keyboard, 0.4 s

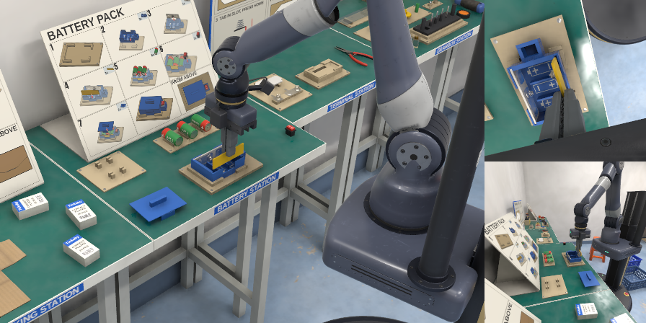R 29 1003 1420, 1 100 0, 70 -1 -71, 2. Camera 1081, 3 59 81, 100 -6 0

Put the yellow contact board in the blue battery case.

> d1 f8 s1 x1
